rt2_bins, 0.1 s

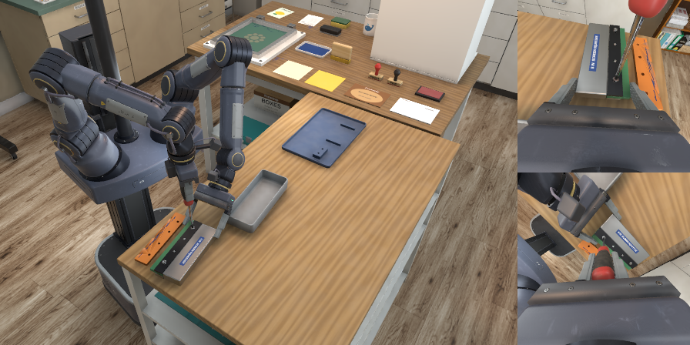R 489 -104 175, 0 1 -100, 92 -39 -1, 29. L 503 -81 24, 26 -78 -58, -95 -32 0, 96. Camera 1221 -571 996, -53 53 -66, 71 71 1

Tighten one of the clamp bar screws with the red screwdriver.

0 128 128 129 128 128 153 254 128 128 128 128 128 128 53
